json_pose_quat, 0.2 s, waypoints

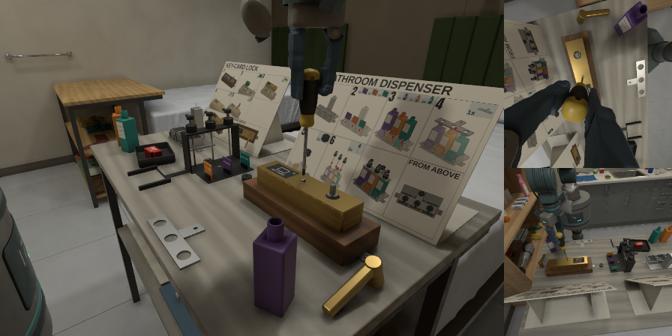R 608 -103 267, 0 0 -100, -81 58 0, 31. Camera 195 -447 357, 60 69 -40, 75 -66 -2
{"arm": {"position": [0.608, -0.103, 0.267], "rotation": [0.002, 0.456, -0.890, -0.002], "gripper": 0.031}}

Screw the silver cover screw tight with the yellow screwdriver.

{"arm": {"position": [0.613, -0.115, 0.268], "rotation": [0.001, 0.752, -0.660, 0.000], "gripper": 0.021}}
